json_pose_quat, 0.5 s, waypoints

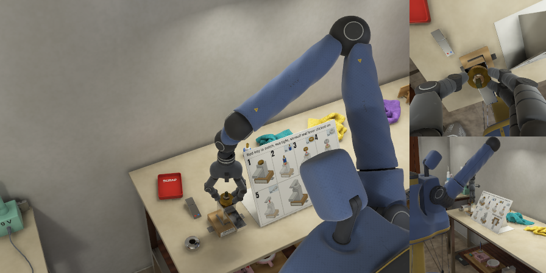R 540 -13 152, 0 0 -100, -55 -83 1, 39, tips 0 -31 175, 15 30 177, -15 31 178. Camera -303 623 1316, 64 -42 -64, -56 -83 -2
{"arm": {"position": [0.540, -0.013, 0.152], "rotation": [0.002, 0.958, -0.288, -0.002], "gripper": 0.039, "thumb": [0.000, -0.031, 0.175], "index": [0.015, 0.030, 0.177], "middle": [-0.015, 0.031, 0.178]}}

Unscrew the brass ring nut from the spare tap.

{"arm": {"position": [0.536, -0.013, 0.153], "rotation": [-0.001, 0.978, 0.208, -0.004], "gripper": 0.024, "thumb": [0.000, 0.006, 0.159], "index": [0.015, 0.001, 0.167], "middle": [-0.015, 0.000, 0.167]}}
